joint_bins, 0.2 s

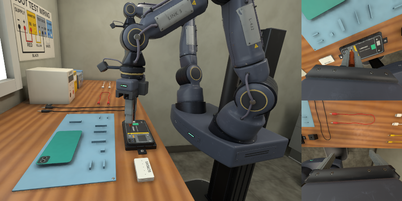R joints -5 -1 -13 91 -20 88 -8, 362 -361 1069, 0 0 -100, 0 -100 0, 110. L joints -53 38 -50 101 10 56 149, 446 122 898, 0 0 -100, -55 -83 0, 14. Torso joints 437. Camera 550 571 1085, -33 -90 -27, -94 32 7

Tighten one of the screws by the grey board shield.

128 128 128 128 128 128 128 255 143 119 151 129 109 126 55 1 128
